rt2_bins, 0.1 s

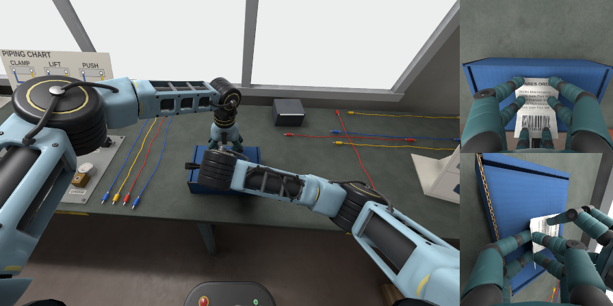R 463 16 105, 60 -4 -80, 80 -4 60, 0, tips 19 -13 127, 19 0 122, -19 1 123, -19 -11 127. L 532 13 92, 0 0 -100, -2 -100 0, 35, tips 19 26 131, 19 -26 131, -19 -26 131, -19 26 131. Base. Head 0 51. Camera 129 0 577, 63 0 -77, 0 -100 0

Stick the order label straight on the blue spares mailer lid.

0 126 128 127 129 133 129 255 128 127 131 128 132 134 128 131 133 128 126 132 128 128 128 128 128 128 168 128 128 128 128 128 128 128 128 128 128 128 128 128 128 128 128 128
